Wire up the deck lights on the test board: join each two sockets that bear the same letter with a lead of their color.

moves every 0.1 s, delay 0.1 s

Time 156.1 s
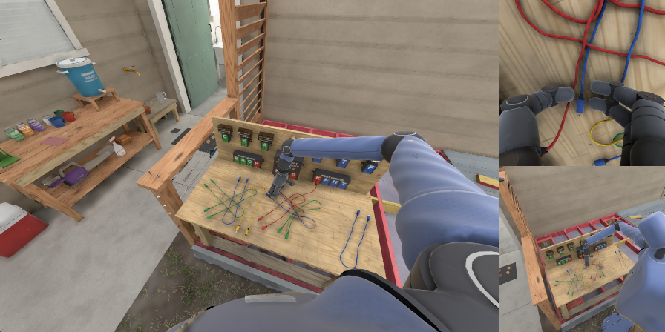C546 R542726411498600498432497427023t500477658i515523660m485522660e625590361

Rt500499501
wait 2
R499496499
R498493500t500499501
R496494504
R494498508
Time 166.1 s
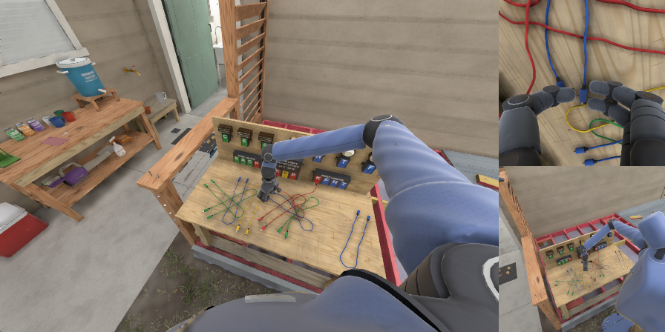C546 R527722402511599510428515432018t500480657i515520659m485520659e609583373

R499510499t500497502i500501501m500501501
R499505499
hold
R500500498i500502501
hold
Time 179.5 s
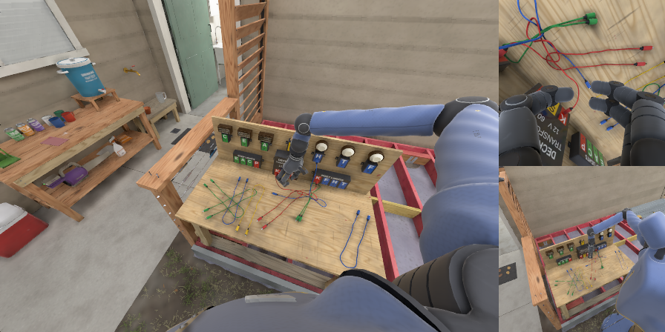C546 R547687401500600500422500437025t500476659i515523660m485523660e638561358

R483551510500470500500e475522517
R489551509501471500500
R494545507501476500500
R497537505501483500500e490524503
R500525503501490500500e495518500
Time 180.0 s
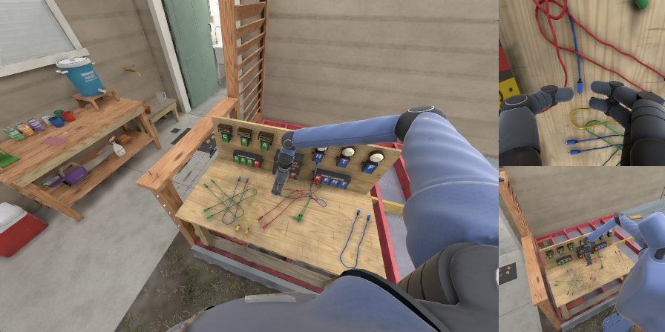C546 R542712406500600498459499409025t500476659i515523660m485523660e626572365

R500516501e498511499
R500507500501499500500
R500501499501500500500
hold
hold
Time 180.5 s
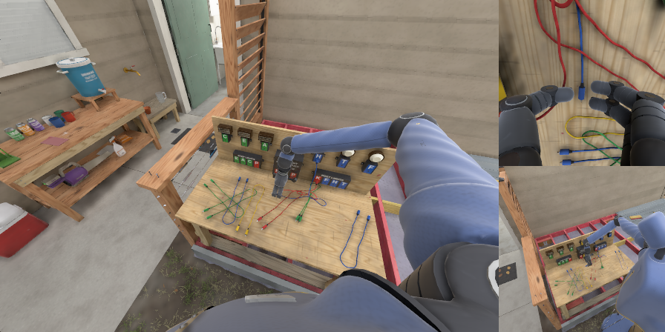C546 R542717406500600499463499407025t500476659i515523660m485523660e625575365

hold
hold
hold
R500498499
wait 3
R499502499
R498505499
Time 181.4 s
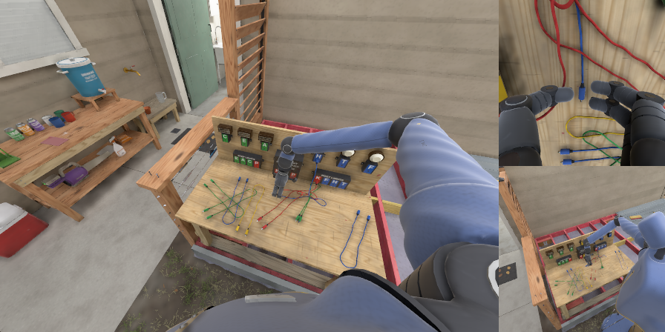C546 R542718407500600499463499407025t500476659i515523660m485523660e625575365

R498510498500501500500
R498514498
R498517498
R499515499501501500500
R499512498
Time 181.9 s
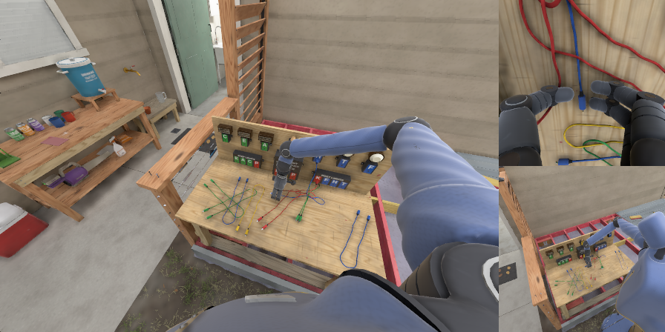C546 R541725406500600500462500408025t500476659i515523660m485523660e623580365

R499507498
hold
R500500499t500501500
hold
hold
R499496499
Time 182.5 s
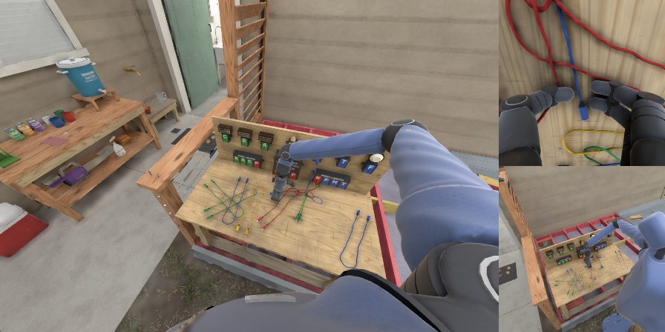C546 R541727406500600500461500408024t500476659i515523660m485523660e623581365

R499494499500499500500
R495494500500493500500
R491497502500487500500e491495507
R488498503500484500500
R489498503500484500500
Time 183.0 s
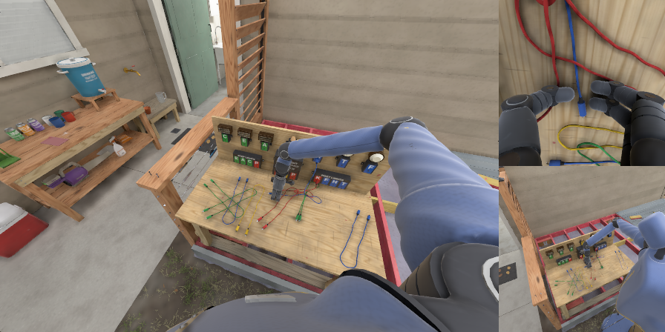C546 R538726407500600500480500402024t500477659i515523660m485523660e620579368

R494500501500490500500
R497503499t500499500
hold
R498500499
hold
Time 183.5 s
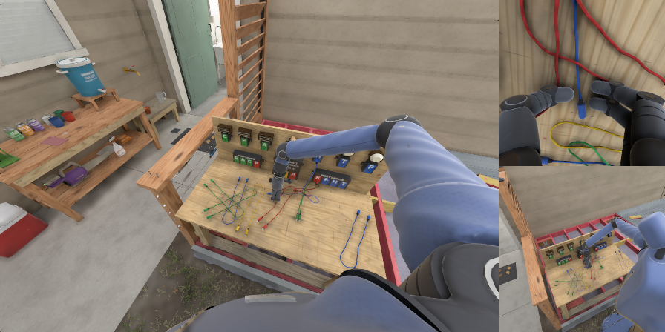C546 R537727408499600500485500401025t500475659i515523660m485523660e619579368

hold
hold
R499496499t500501500
R499494499500499500500
R496494499500495500500
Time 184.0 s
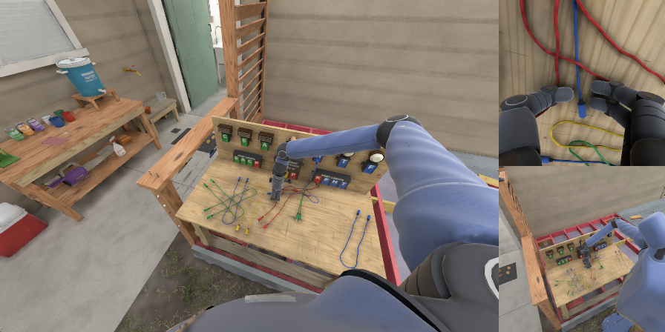C546 R537726408499600500485500401024t500476659i515523660m485523660e619579368

R492496500500491500500
R489498501500489499500
R488499500501489499500
R489500499501491498500
R491502498
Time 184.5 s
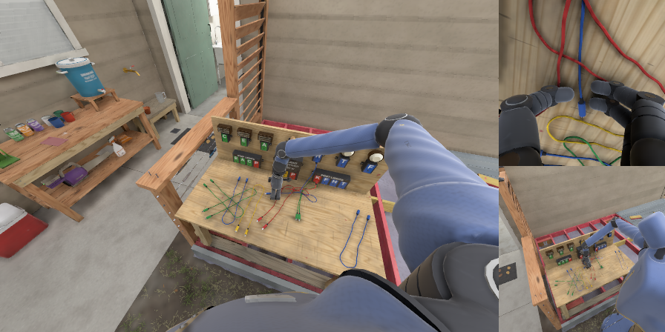C546 R534726409497600500497500400025t500476659i515523660m485523660e617578369

R491502498
Rt500501499
hold
hold
hold
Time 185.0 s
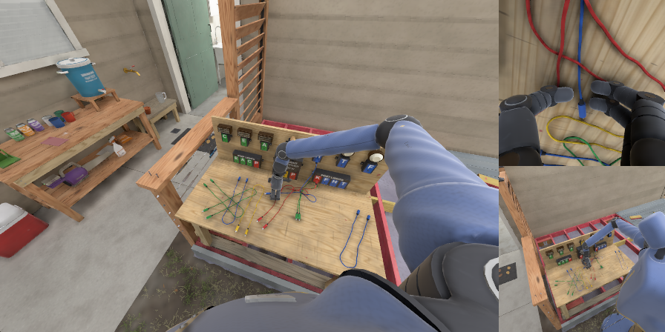C546 R535727409497600501496501400025t500475658i515523660m485523660e618579368

hold
Rt500502500
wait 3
Rt500502500
hold
R493498498499495497500
R497495498499498499500
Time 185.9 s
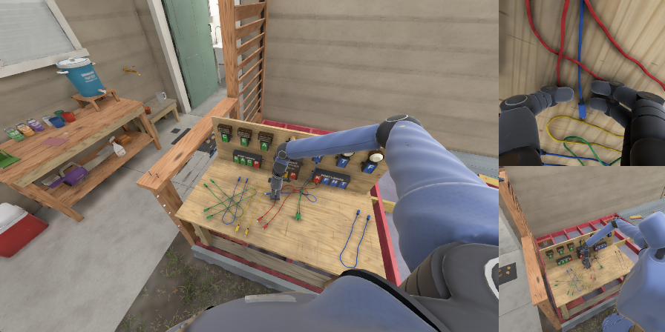C546 R535726409496600501496501400024t500476658i515523660m485523660e619579368

R497494498500498499500
R494495499500493497500t500501501
R489496499500490496500
R485497499500488495500
R484499498500488495500
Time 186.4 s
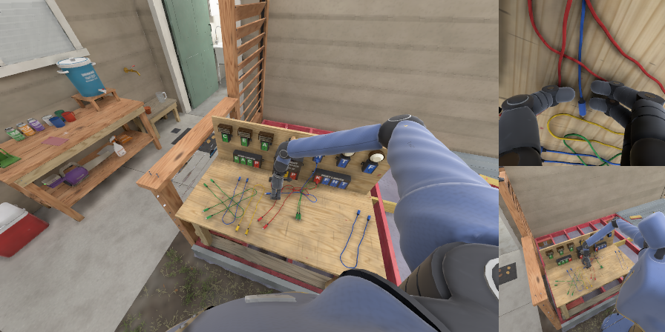C546 R534726409495600500500500400023t500477659i515523660m485523660e618578368

R485501497501490495500t500500499
R486503497t500500499
hold
Rt500501500
hold
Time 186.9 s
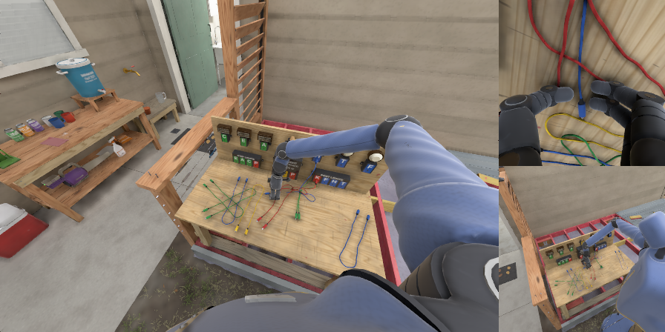C546 R533726409495600501500501400025t500475659i515523660m485523660e618579368

hold
Rt500502500
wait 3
Rt500503499
hold
hold
Rt500506500i500495500m500495500
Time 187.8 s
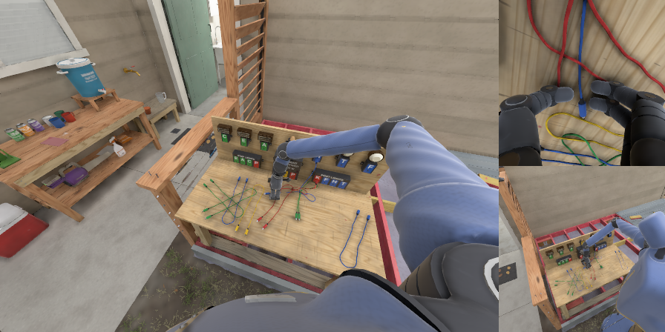C546 R533726409494600501500501400025t500476658i515523660m485523660e618579368

Rt500505500
Ri500495500m500495500
Rt500499500i500495500m500495500
Ri500495500m500495500
Ri500495500m500495500
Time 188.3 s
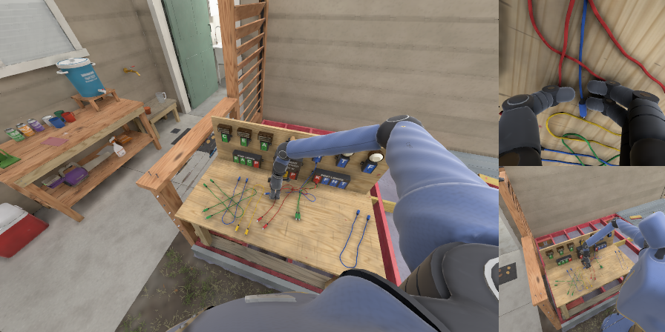C546 R533726409494600501500501400017t500476659i515516660m485516660e618579368

Ri500495500m500495500
Ri500495500m500495500
Ri500495500m500495500
Ri500495500m500495500
Ri500495500m500495500
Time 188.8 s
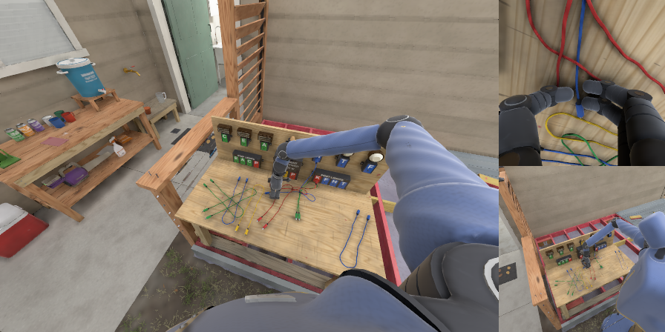C546 R533727409494600501500501400011t500475659i515508660m485509660e618579368

Ri500495500m500495500
Ri500495500m500495500
Rt500507498i500499499m500498499
Rt500512496i500496497m500496497
Rt500509500i500499500m500498500
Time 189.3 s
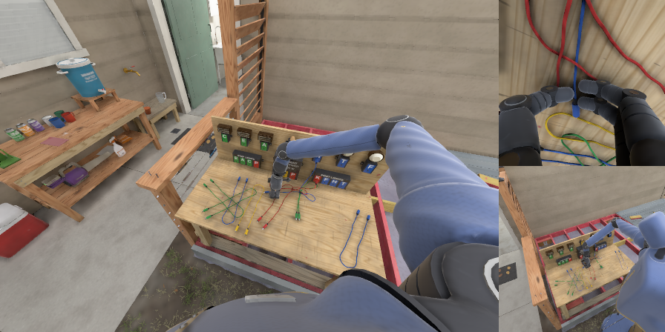C546 R533726409494600501500501400002t500479658i515504659m485504659e618579368

Rt500507501
Rt500504500i500499500m500499500
Rt500510496i500494497m500494497
Rt500514492i500490494m500490494
Rt500514492m500490494
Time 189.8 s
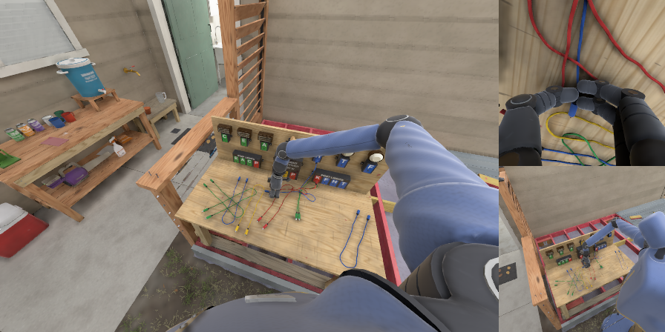C546 R533726410495600501501501400000t500485658i515500659m485501659e618579368

Rt500513493i500492495
hold
hold
Rt500509495i500497497m500497497
Rt500501499i500509500m500509500
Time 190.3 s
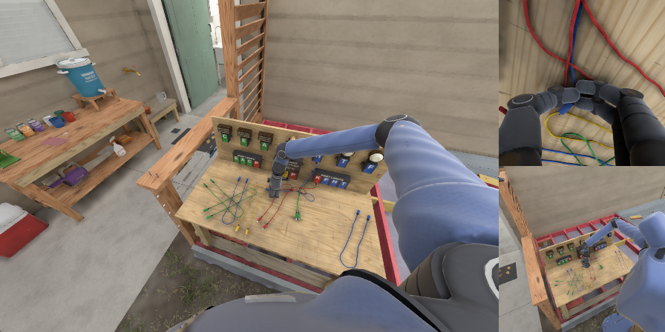C546 R533726409495600501502501400000t500485658i515500658m485500659e617579369

Rt500492502i500520502m500513500
Rt500490501i500521502m500520501
R490500496499493495500t500490502i500517502m500517502
Rt500494500i500508500
Rt500496500i500503500
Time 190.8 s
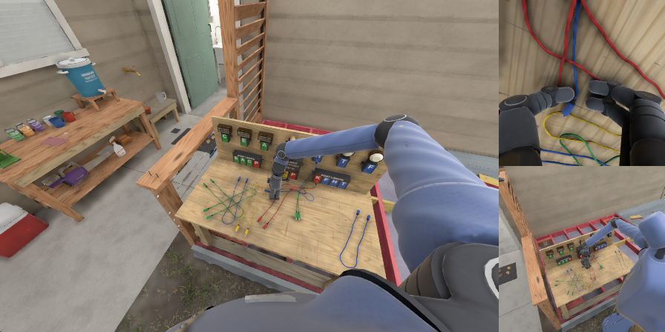C546 R533727409495600500502501400024t500475659i515522660m485521660e617579369

hold
Rt500499500
hold
Rt500501501
Rt500502501
Rt500503500
Rt500503500
hold
Rt500502500
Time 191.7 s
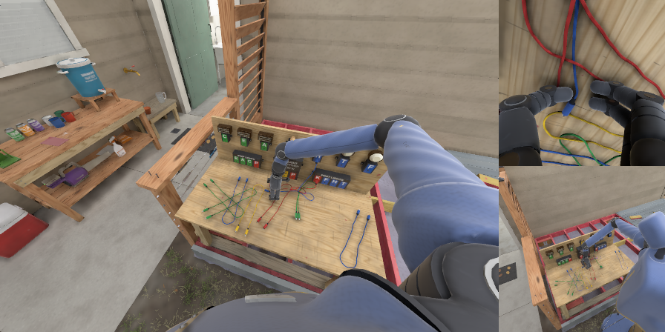C546 R533727409496600500502501400025t500475659i515522660m485523660e617579369

R491499498t500502500
hold
R491494498t500502500e482494511
R491488498
R491483498500491495500
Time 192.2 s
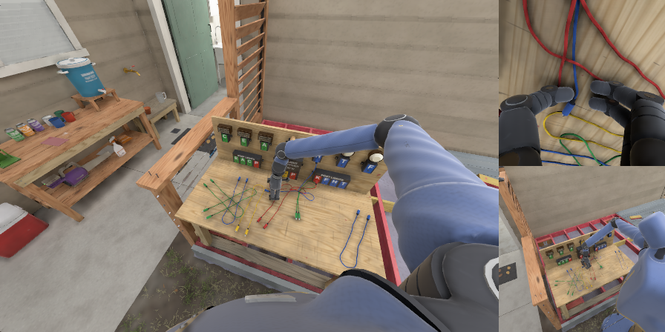C546 R532725409495600500502500400023t500477659i515522660m485523660e617577369

R490480498500489495500
R489478498501490495500t500499500
R486477499
R486481499504492496500t500496500
R492489499
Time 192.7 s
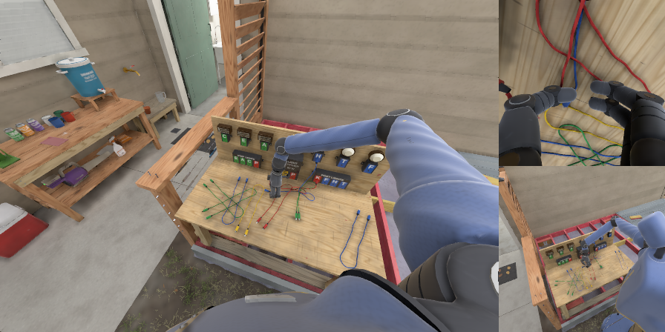C546 R530717408497600498510499400022t500478658i515522660m485523660e616573371

Rt500498500
hold
hold
hold
R500498498
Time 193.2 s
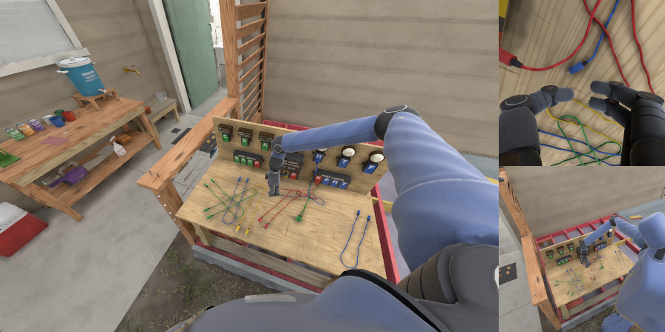C546 R530717409499600500513500401024t500476658i515522660m485523660e615573371

R500498498
hold
hold
R499498495
R499496492
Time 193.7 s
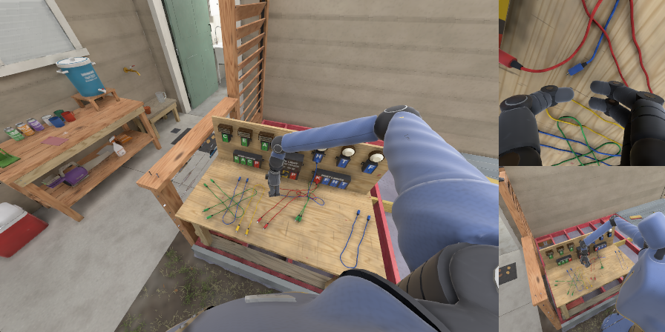C546 R531717408499600500513500401024t500476658i515522660m485523660e616573371

R502494489500503500500
R506494488500508500500
R512495491500524499500e512502493
R515497497499539499500e514506491
R515499503499546500500e514509490
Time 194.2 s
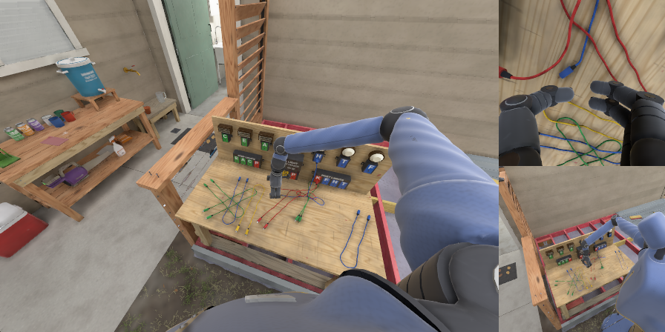C546 R534715404500600500488500401024t500476658i515522660m485523660e621573368

R515501507500544500500
R512502509500532500500
R509502509500519500500
R506501508500508500500
R503501505
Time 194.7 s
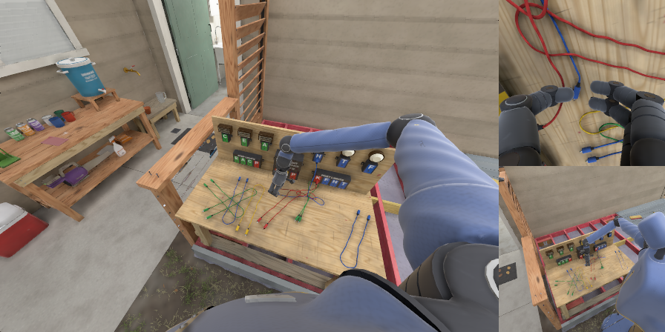C546 R541716409500600500435500424024t500476658i515522660m485523660e625577365

R501500503
hold
hold
hold
hold
hold
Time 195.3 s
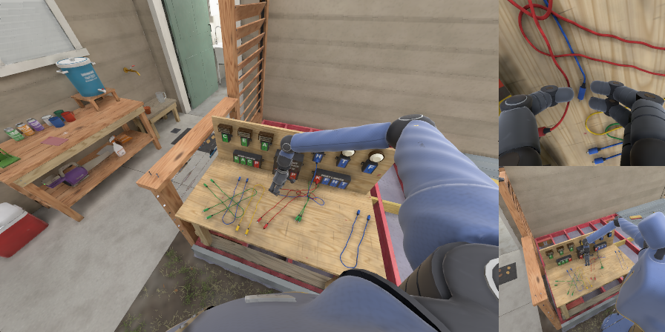C546 R542717410500600500435500424024t500476658i515522660m485523660e625577365

R498498499
hold
R498498499
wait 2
R499501498500502499500
R498505497501505499500t500503499i500498499m500498499
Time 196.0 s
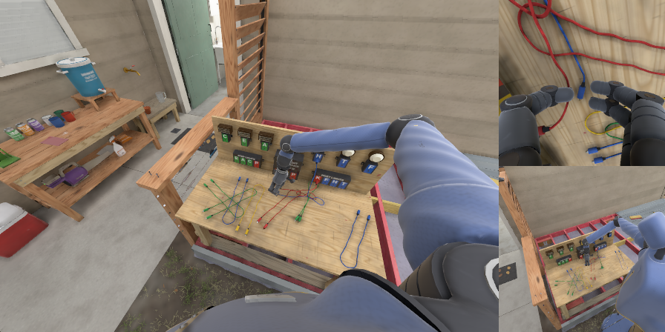C546 R541717410500600500435500424024t500476658i515522660m485523660e624577365

R498510497501508499500t500502500i500498500m500498500
R498513497501510499500t500504499i500497499m500497499
R498515498501509499500t500506497i500495498m500494497
R499515498501506499500t500499501i500501501m500499500
R499511499501503499500t500498501i500501501m500501501e494506502
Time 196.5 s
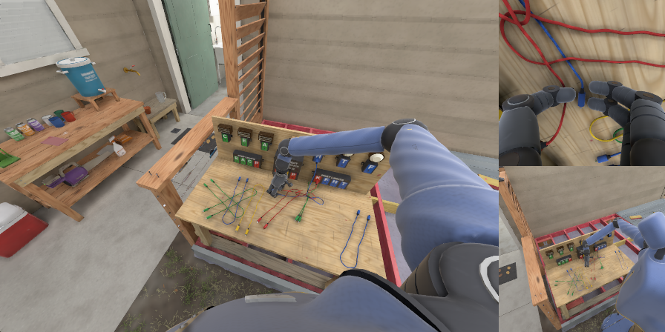C546 R541725409502600501424502435014t500481656i515518658m485518658e622582366

R499507499t500496503
hold
R500500498
R500499498
hold
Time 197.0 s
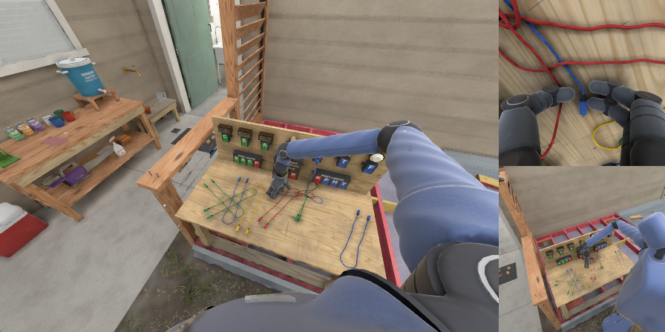C546 R541727409503600502424503436020t500477659i515520660m485520660e621583366

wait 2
R498499500
R496498501
R494498501
R494498501
Rt500500499
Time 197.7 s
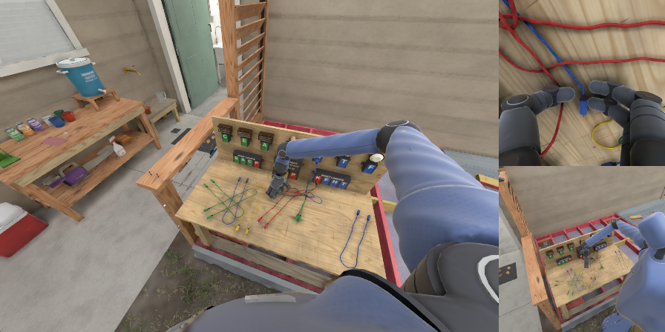C546 R539727410503600502424503436020t500477659i515520660m485520660e619583367

Rt500501499
hold
hold
R499496499
R498494500
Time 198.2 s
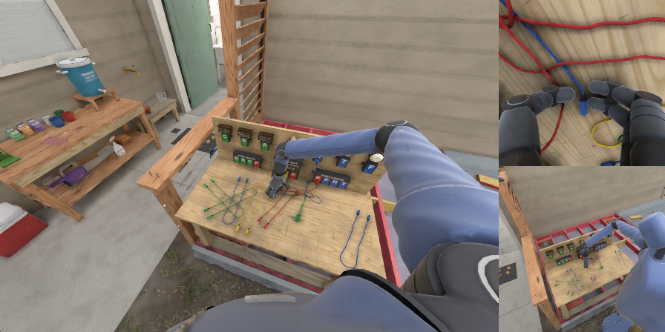C546 R539727410503600502424503436020t500478658i515520660m485520660e619583367

R496494501501495501500
R494497502501490501500
R495500501500492500500
R497502500
hold
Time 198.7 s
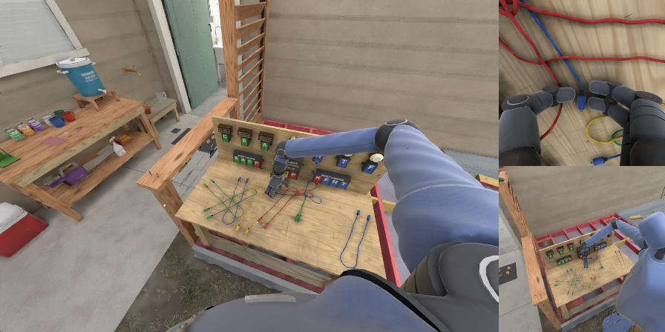C546 R537726411502600502430503428020t500478658i515520660m485520660e618583368

R500500499
hold
hold
R498498499
R497498500
hold
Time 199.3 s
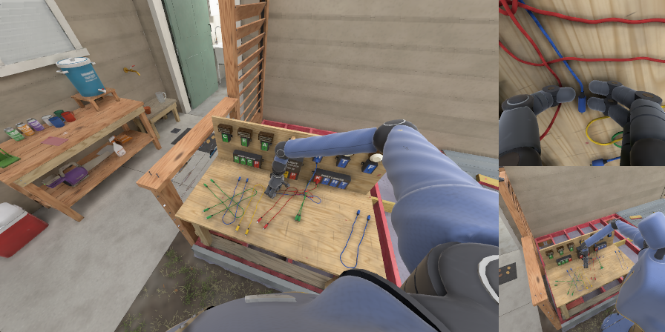C546 R537726411502600502430503429020t500478658i515520660m485520660e618583368

R499498499t500500501
hold
hold
Rt500504500i500496500m500496500
Rt500505499i500495500m500495500
Rt500505499m500495500
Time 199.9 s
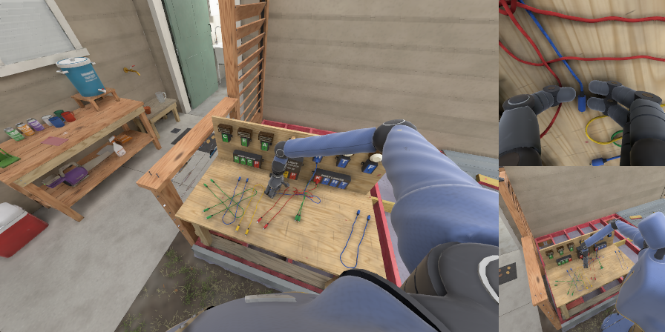C546 R537726411502600502430503429015t500481659i515518660m485518660e618583368

Rt500504500i500495500m500495500
Rt500503500i500495500m500495500
Rt500503500i500495500m500495500
Rt500504500i500495500m500498500
Rt500499499i500495500m500500499
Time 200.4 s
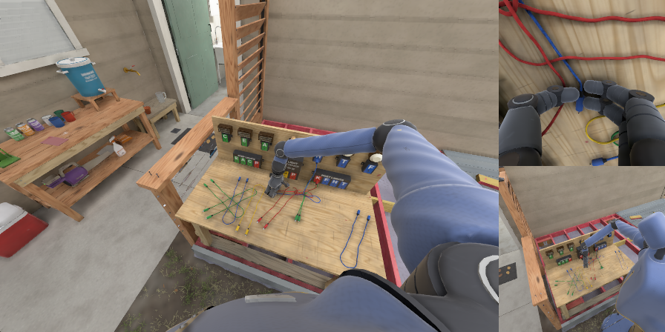C546 R537726412502600502430503429005t500484659i515511660m485513661e618583368

Rt500499499i500495500
Ri500495500
Ri500495500
Rt500503499i500499499m500499500
Rt500508496i500496497m500494498
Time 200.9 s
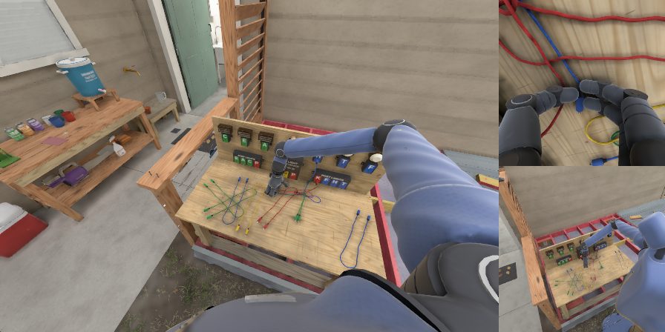C546 R537726411502600502430503429003t500484658i515505660m485513660e618583368

Rt500511495i500495496m500492497
Rt500506497i500497498m500495498
Rt500506497
Rt500506497i500496498m500494498
hold
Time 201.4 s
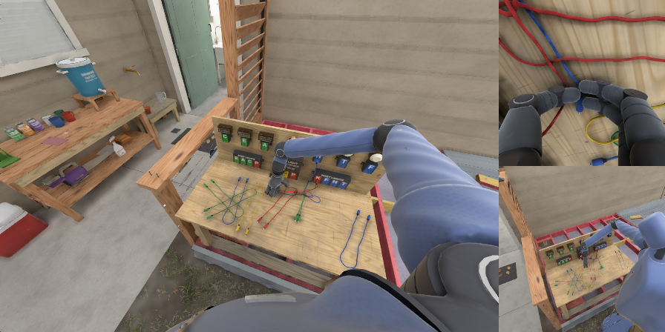C546 R537726412502600502430503429000t500486658i515505659m485512660e618583368

Rt500507497
R499498498t500507496i500495497
R498494496t500508496m500493497
R497489492500501500500
R496481484500503500500t500508495i500494497
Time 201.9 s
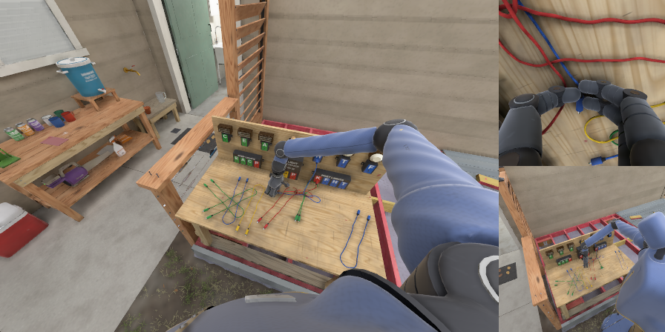C546 R536724410502600502430503429000t500487659i515504659m485512660e619582367

R496473475500505500500t500509495m500492496
R500467465500509500500m500491496e519486492
R507466457500513500500t500511494i500493496m500490495e526485487
R518471451500515500500t500512493i500492495m500489495e535488479
R528477451499515501500t500513492i500491495m500488494e540491472
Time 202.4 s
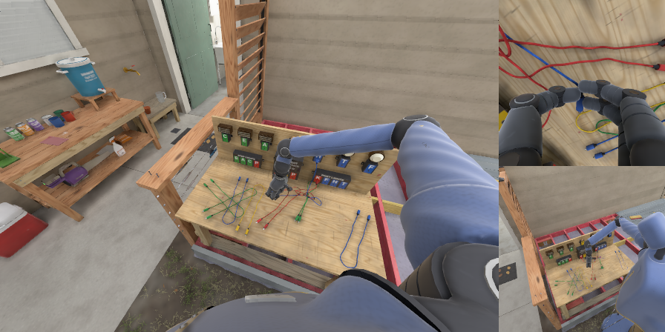C546 R541708389502600504416503445000t500487659i515503659m485512660e631575361

R538484452499516501500t500513491i500491494e545493465
R544489456499516501500m500487493e547493460
R548493460499516500500t500514491e549492456
R551494465500516500500e547491452
R554496471500515500500e547488448
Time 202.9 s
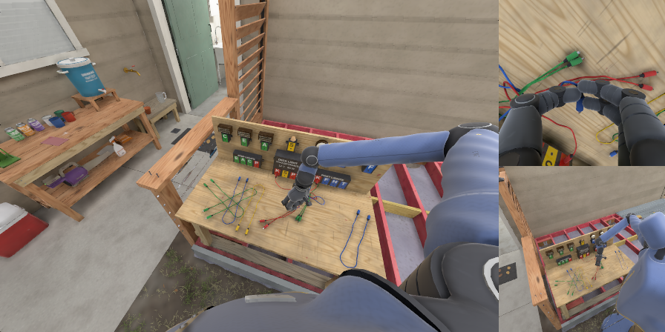C546 R566703368501600504404502472000t500487659i515503659m485512661e655571340

R556497476500515501500
R559499484500516501500
R561499492500516500500
R559499507500516500500
R556500520500515500500
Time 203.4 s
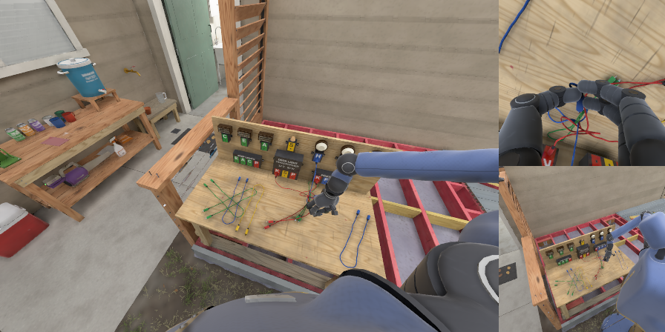C545 R594703365501600504400501498000t500488659i515503659m485512661e674564313

R549502534501515500500
R542502543501515500500e502494498
R536503547501515500500
R529505548501514499500
R522508542501512499500
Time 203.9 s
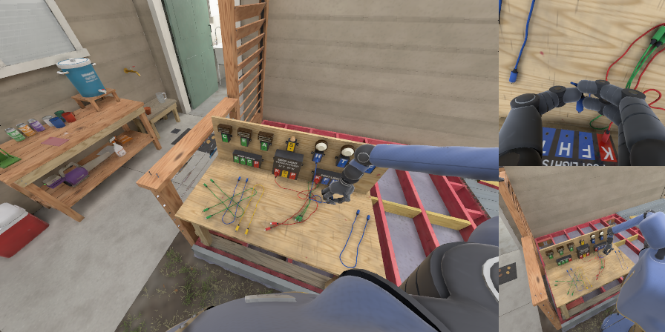C545 R618706389501600504404500528000t500488659i515503659m485512661e675563312

R515509534502508500500
R509509521502504499500
R504507511501502499500
R500503504
hold
